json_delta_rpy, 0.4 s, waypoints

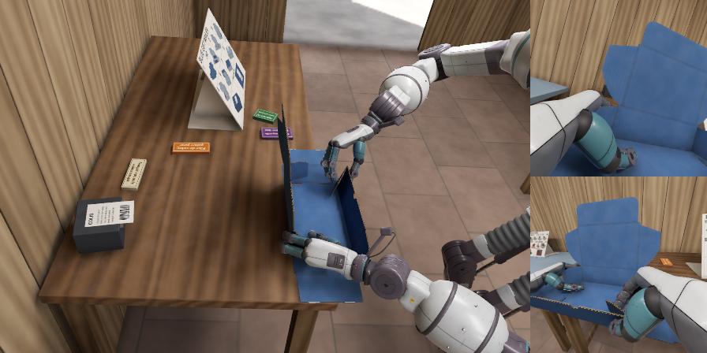R 597 -113 836, 9 58 -81, 99 2 12, 22, tips 22 36 154, 30 79 155, 6 78 155. L 733 100 800, 39 -76 -53, -91 -24 -33, 57, tips 35 -21 153, 30 -99 155, 6 -98 154. Base. Camera 899 818 1673, -6 -74 -67, -100 2 7

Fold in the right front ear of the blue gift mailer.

{"right": {"position": {"x": -3.3, "y": -80.9, "z": -1.4}, "rotation": {"roll": 6.2, "pitch": -2.5, "yaw": 0.8}, "grip": 0.15, "thumb": {"thumb_x": 1.0, "thumb_y": 4.3, "thumb_z": -1.1}, "index": {"index_x": 0.2, "index_y": -0.9, "index_z": 0.2}, "middle": {"middle_x": 0.0, "middle_y": -0.6, "middle_z": -0.5}}, "left": {"position": {"x": 0.6, "y": -0.4, "z": -7.9}, "rotation": {"roll": 1.1, "pitch": -0.6, "yaw": 0.1}, "grip": 0.52, "thumb": {"thumb_x": -14.0, "thumb_y": 5.1, "thumb_z": 0.5}, "index": {"index_x": 0.0, "index_y": 0.6, "index_z": 0.0}, "middle": {"middle_x": 0.0, "middle_y": 0.3, "middle_z": 0.0}}, "base": {"forward": 0.0, "left": -0.1, "turn_left": 0.0}}
